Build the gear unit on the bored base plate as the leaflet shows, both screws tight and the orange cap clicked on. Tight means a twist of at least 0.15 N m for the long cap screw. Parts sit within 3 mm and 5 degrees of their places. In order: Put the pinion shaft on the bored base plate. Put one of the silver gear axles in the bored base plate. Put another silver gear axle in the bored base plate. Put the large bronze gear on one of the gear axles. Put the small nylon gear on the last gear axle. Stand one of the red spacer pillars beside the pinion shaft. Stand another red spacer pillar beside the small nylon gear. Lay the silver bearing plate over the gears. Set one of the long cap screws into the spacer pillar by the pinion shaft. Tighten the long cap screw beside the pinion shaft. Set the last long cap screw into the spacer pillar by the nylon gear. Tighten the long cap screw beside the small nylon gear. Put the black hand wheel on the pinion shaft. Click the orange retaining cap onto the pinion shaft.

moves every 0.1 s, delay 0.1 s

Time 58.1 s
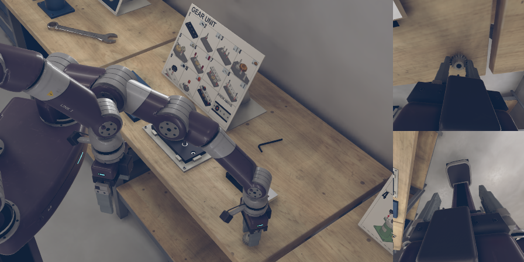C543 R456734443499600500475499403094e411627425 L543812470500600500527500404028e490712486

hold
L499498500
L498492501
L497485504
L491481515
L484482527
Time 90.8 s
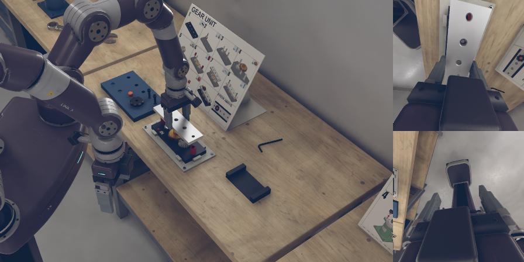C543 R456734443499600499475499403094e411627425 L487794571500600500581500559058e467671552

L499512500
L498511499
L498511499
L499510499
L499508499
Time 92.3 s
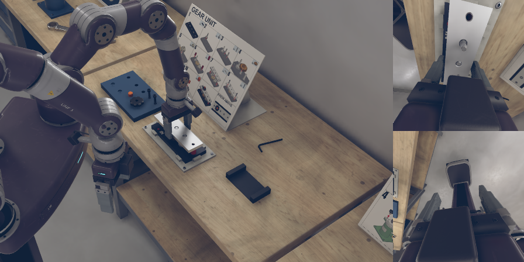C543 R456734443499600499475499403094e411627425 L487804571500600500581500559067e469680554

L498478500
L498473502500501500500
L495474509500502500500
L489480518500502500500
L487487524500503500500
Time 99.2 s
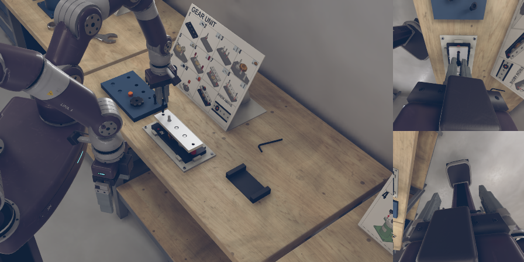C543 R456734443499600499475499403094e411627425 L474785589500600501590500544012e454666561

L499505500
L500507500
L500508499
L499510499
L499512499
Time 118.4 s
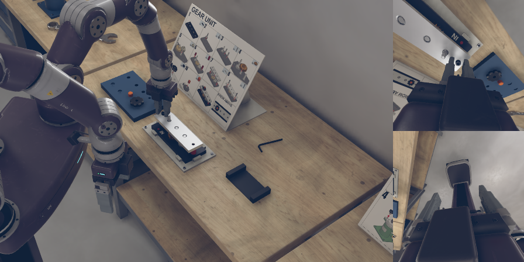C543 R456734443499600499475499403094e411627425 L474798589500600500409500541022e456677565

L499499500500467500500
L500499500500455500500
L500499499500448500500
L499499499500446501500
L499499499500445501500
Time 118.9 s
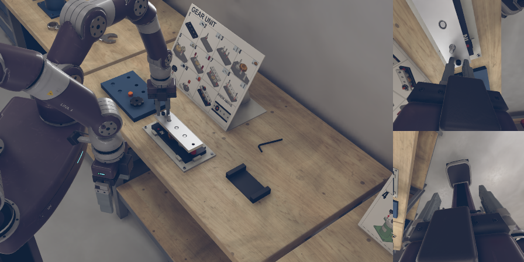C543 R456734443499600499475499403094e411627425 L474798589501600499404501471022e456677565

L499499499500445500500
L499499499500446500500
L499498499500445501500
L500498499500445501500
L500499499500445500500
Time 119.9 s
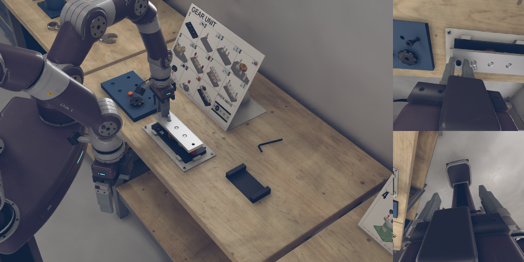C543 R456734443499600499475499403094e411627425 L474798589500600500559500419022e456677565

L500499499500445500500
L499499499500445500500
L499498499499445500500
L499498499499446500500
L499499499500446500500
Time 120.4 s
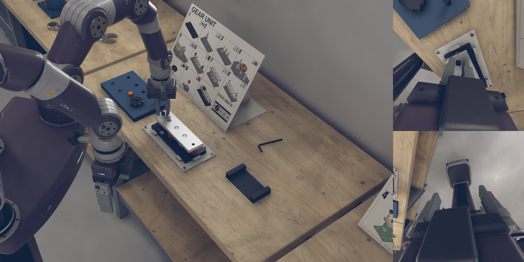C543 R456734443499600499475499403094e411627425 L474798589501600499599500517022e456677565

L499499499500445501500
L500499499500446501500
L500499500500446500500
L499499500500445500500
L499499499500445500500
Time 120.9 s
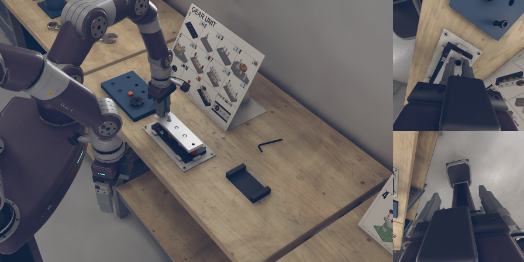C543 R456734443499600499475499403094e411627425 L474798589500600499539500592022e457677565

L499499499500445500500
L499498499500447500500
L499498499500451501500
L500499499500459501500
L500499499500475500500
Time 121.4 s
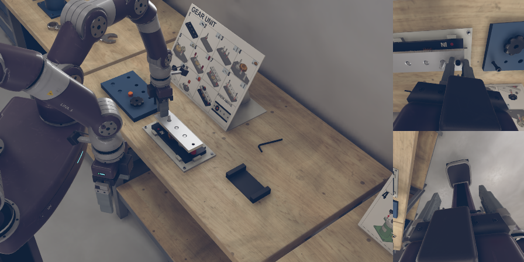C543 R456734443499600499475499403094e411627425 L474798589500600499455501589022e457677565

hold
hold
L499499500500500500479
hold
hold
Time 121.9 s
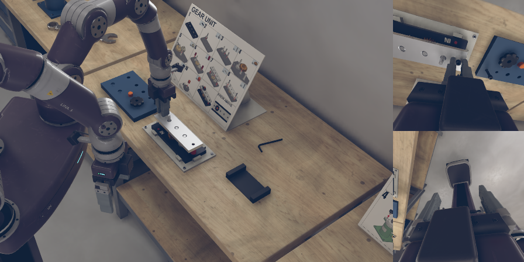C543 R456734443499600499475499403094e411627425 L474798589501600499436501577012e457677565

hold
hold
hold
L499499500501517500500
L499499500501535500500
L499499500501546500500
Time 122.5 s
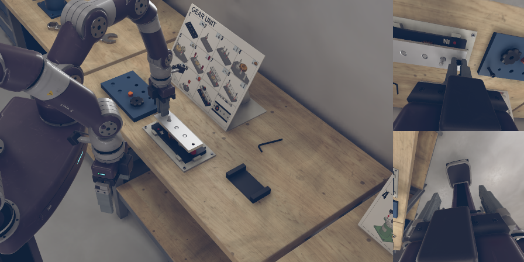C543 R456734443499600499475499403094e411627425 L474798589500600499457501590012e457677565

L499499500500552499500
L499499500500554499500
L499499500500555499500
L499499500500555500500
L499499500501555500500
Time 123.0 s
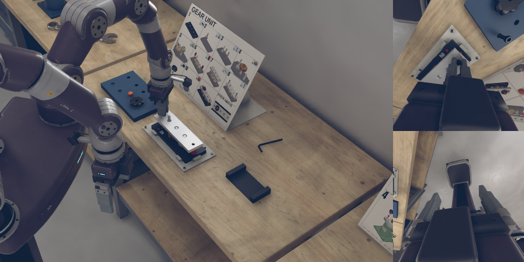C543 R456734443499600499475499403094e411627425 L474798589501600499541500591012e457677565

L499499500501555499500
L499499500500555499500
L499499500500555500500
L499499500501555500500
L499499500501554500500
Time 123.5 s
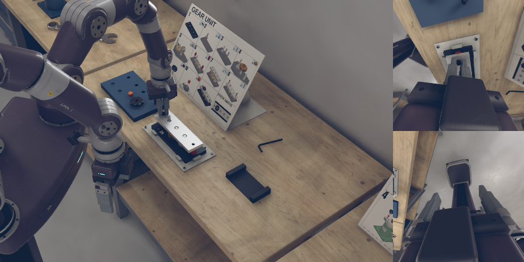C543 R456734443499600499475499403094e411627425 L474798589500600499599500514012e457677565

L499499500500555499500
L499499500500555499500
L499499500501554499500
L499499500501554499500
L499499500500555500500
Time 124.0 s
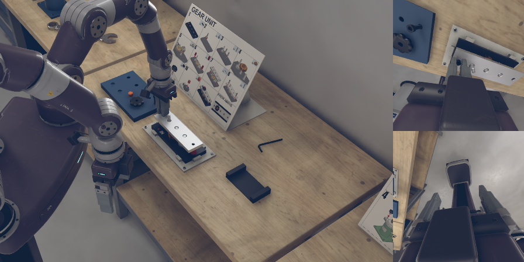C543 R456734443499600499475499403094e411627425 L474798589501600500565499424012e456677565

L499499500500555500500
L499499500501554499500
L499499500501555499500
L499499500501555500500
L499499500501555500500
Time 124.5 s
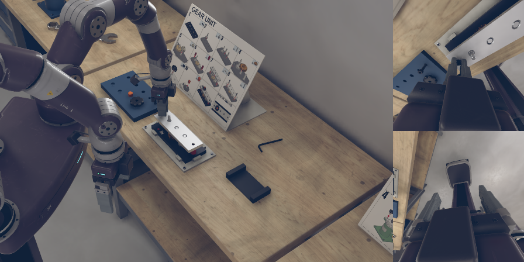C543 R456734443499600499475499403094e411627425 L474798589501600499471500404012e456677565

L499499500500554500500
L499499500500554499500
L499499500500555499500
L499499500501555499500
L499499500501553499500
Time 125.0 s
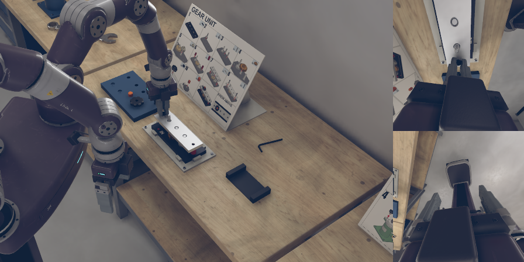C543 R456734443499600499475499403094e411627425 L474798589500600499404500474012e456677565

L499499500501549499500
L499499500501541499510
L499499500501525499509
hold
L499500499500501500500
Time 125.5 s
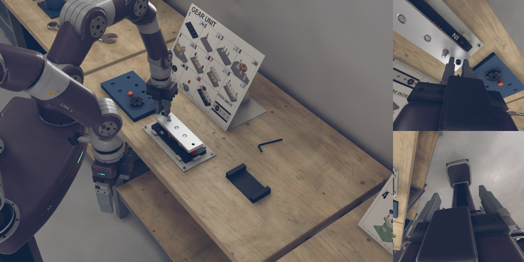C543 R456734443499600499475499403094e411627425 L474798589501600500409501541021e456677565

L499499498500497500500
L500499498500483500500
L499499499500467500500
L499499499500455500500
L499499499500448500500
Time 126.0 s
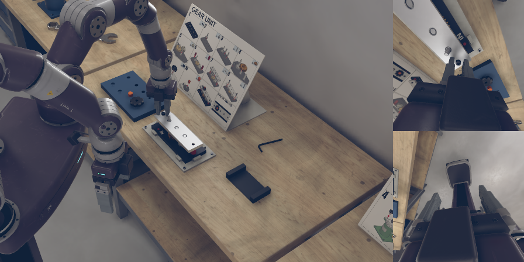C543 R456734443499600499475499403094e411627425 L474798589501600500400501501021e456677565

L499499499499446501500
L499499499499446501500
L500499499500445500500
L500499499500445500500
L499499499500446501500
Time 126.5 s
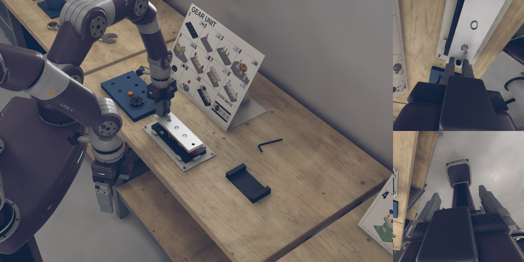C543 R456734443499600499475499403094e411627425 L474798589501600500438500422021e456677565

L499499499500446501500
L499498499500446500500
L499498500500445500500
L499499500500445500500
L500499499500445500500
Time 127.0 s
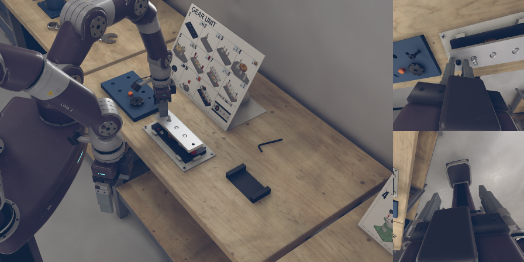C543 R456734443499600499475499403094e411627425 L474798589500600500532500405021e456677565

L500499499499446500500
L499499499499445500500
L499499499500445500500
L499499499500445501500
L500498500500446501500
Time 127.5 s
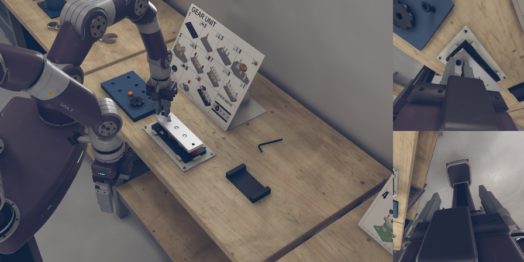C543 R456734443499600499475499403094e411627425 L474798589501600500597499477021e456677565

L499499499500446500500
L499499499500445500500
L499499499500445500500
L499499500500445500500
L499499499500446500500
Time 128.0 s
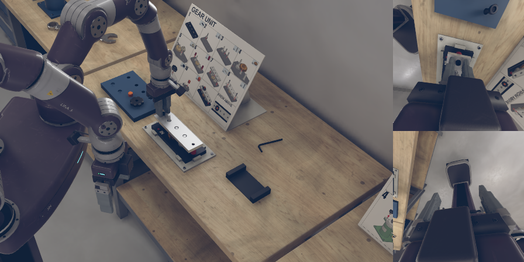C543 R456734443499600499475499403094e411627425 L474798589500600500572500569021e457677565

L500498499500445500500
L500498499500445500500
L499499499500445500500
L499499499500447501500
L499499500500451501500
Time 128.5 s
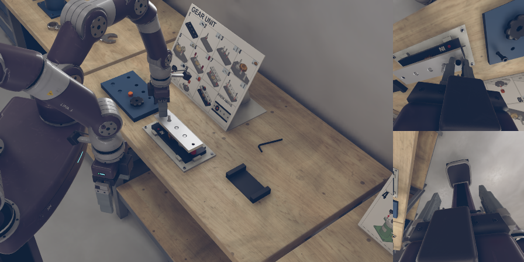C543 R456734443499600499475499403094e411627425 L474798589501600499480501598021e457677565

L500499500500458500500
L499499499500475500500
hold
hold
L500499499500500500479
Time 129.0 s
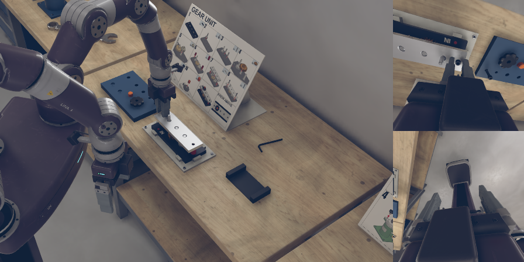C543 R456734443499600499475499403094e411627425 L474798589500600499436501577021e457677565

hold
hold
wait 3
L499499500501517500500
L499499500501535499500
L499499500500546499500
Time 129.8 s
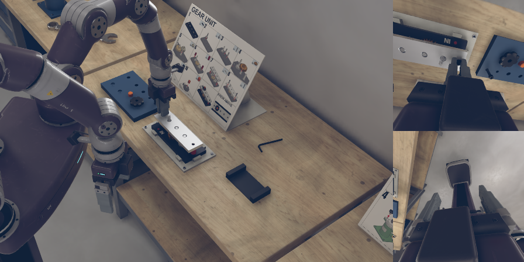C543 R456734443499600499475499403094e411627425 L474798589500600499443501582011e457677565

L499499500500551500500
L499499500500554500500
L499499500500554499500
L499499500500555499500
L499499500501555499500
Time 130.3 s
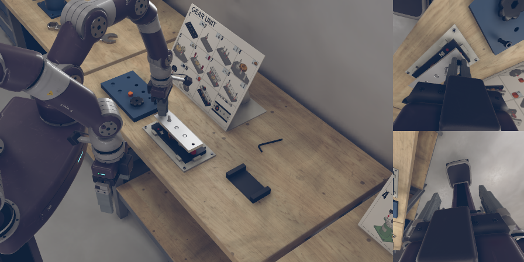C543 R456734443499600499475499403094e411627425 L474798589500600499532501595011e457677565

L499499500501555500500
L499499500500555500500
L499499500500555500500
L499499500500555499500
L499499500500555499500
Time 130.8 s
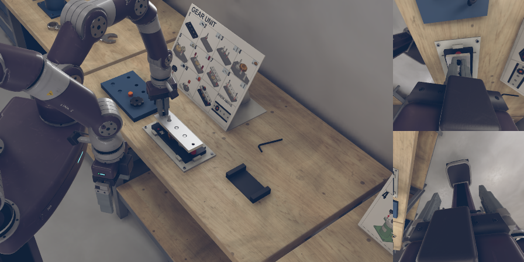C543 R456734443499600499475499403094e411627425 L474798589500600499597500524010e457677565

L499499500501554499500
L499499500501555500500
L499499500501554500500
L499499500501554500500
L499499500500555499500
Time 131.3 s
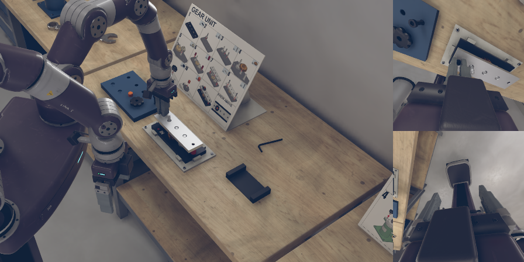C543 R456734443499600499475499403094e411627425 L474798589500600499572499431010e456677565

L499499500500555499500
L499499500501554499500
L499499500501554500500
L499499500501555500500
L499499500501555500500
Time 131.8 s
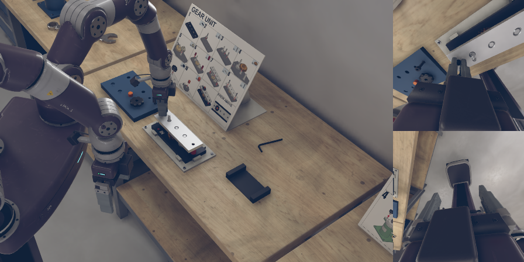C543 R456734443499600499475499403094e411627425 L474798589501600499481499402011e456677565

L499499500501555499500
L499499500501555499500
L499499500500555499500
L499499499500556500500
L500499499501555499500
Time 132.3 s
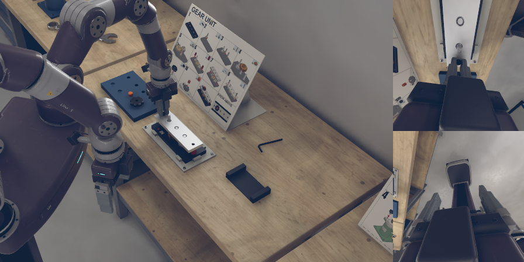C543 R456734443499600499475499403094e411627425 L474798589500600499404500472012e456678565

L499499498501550499500
L499499499500542500500
L499499499500525500500
hold
hold
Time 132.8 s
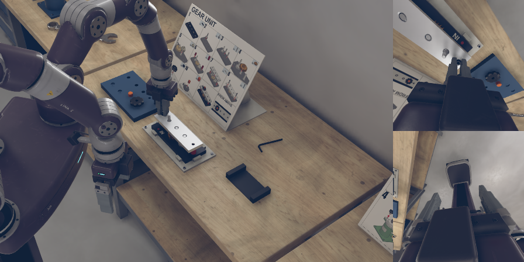C543 R456734443499600499475499403094e411627425 L474798589500600500408500539011e456678565

hold
L499499499500501500511
hold
hold
hold
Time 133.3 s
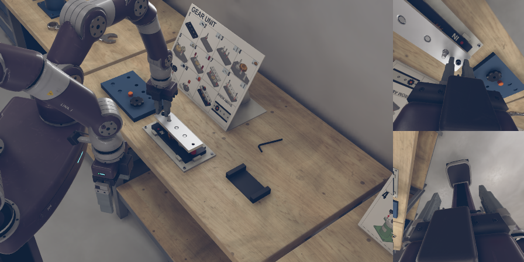C543 R456734443499600499475499403094e411627425 L474798589500600500409500541022e456677565

L499499499500493500500
L499499499500479500500
L499499499500467500500
L499499500500460500500
L500499500500457500500
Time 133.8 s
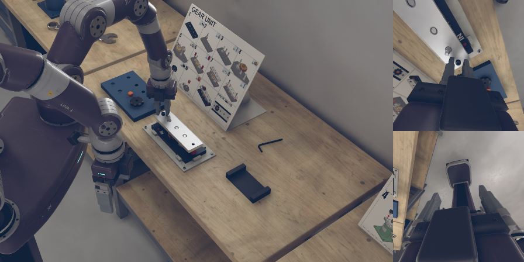C543 R456734443499600499475499403094e411627425 L474798589500600500400501508022e456677565

L500499499500455500500
L499499499500455500500
L499499499500455501500
L499499499499458501500
L499499499500462500500
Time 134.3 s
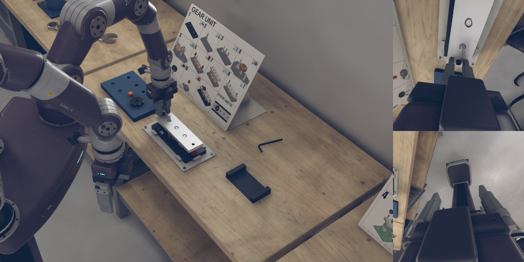C543 R456734443499600499475499403094e411627425 L474798589500600500426500432022e456677565

L499495499500470500500
L499487499500482500500
L499483500500487500500
L499483502500486500500
L498488504500483500500
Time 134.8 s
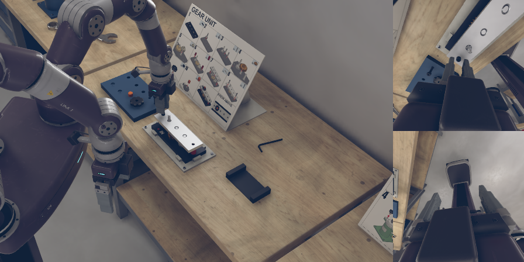C543 R456734443499600499475499403094e411627425 L474793589500600500464500407022e455673564

L497494507500481500500
L495499513500481500507
L493500519500482500500
L492501521500482500500
L493500521500481500500
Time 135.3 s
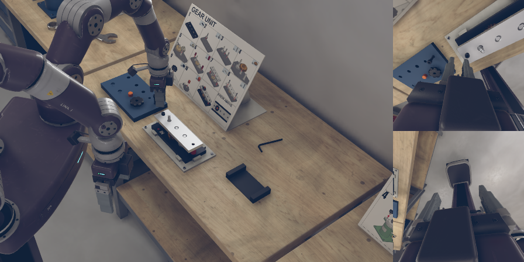C543 R456734443499600499475499403094e411627425 L471792596501600500494500400022e453673566

L493500518500482500500
L493500518501482500500
L493500518501481500500
L493501519501481500500
L493501519500481500500
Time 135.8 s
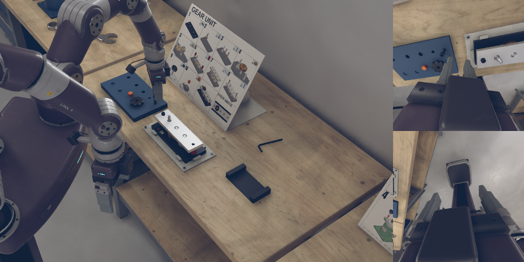C543 R456734443499600500475499403094e411627425 L468793606501600500529500404029e449677571

L493502519500481500500
L493504517501482500500
L495506513501485501500
L496506508500489501500
L498505504
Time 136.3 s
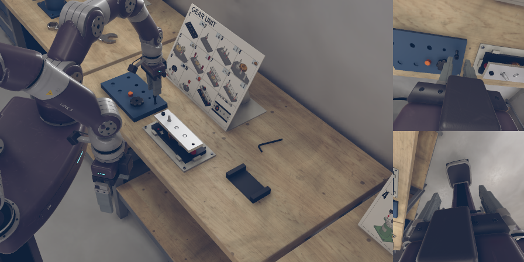C543 R456734443499600499475499403094e411627425 L464795615500600500557500418029e447682575

L499503501
hold
hold
hold
L500500499
hold
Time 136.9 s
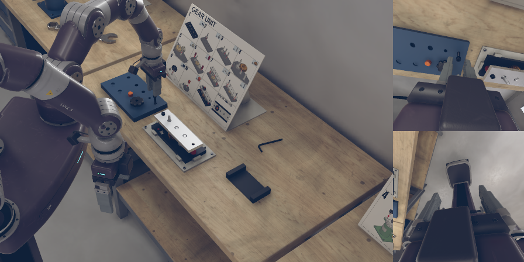C543 R456734443499600499475499403094e411627425 L464797616500600500559500419029e447684576

hold
hold
L499504499501500499500
L499509499
L499512499
L500510499
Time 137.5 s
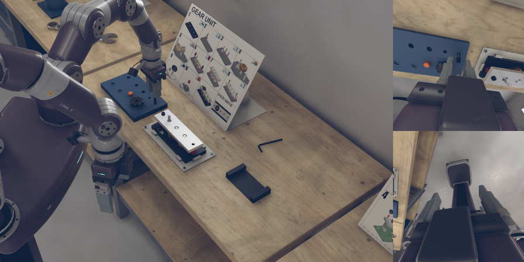C543 R456734443499600499475499403094e411627425 L464800616500600501559500419029e447687577

L500506499
hold
hold
L499499499500500500471
hold
